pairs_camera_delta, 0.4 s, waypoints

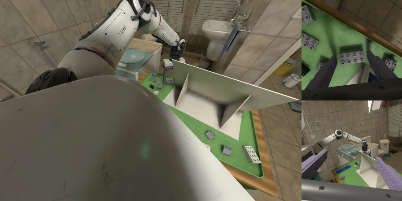R 420 82 -2, -54 -60 59, 80 -16 58, 128. L 143 -140 735, 0 64 77, 98 -16 13, 80. Base. Head 59 50. Camera 499, 0 -64 -77

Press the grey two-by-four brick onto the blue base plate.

R: position x=+0 y=+0 z=+0 rotation rx=+0.1 ry=+0.0 rz=-0.1 | L: position x=+0 y=+1 z=+2 rotation rx=+0.1 ry=+0.0 rz=-0.1 grip=-40
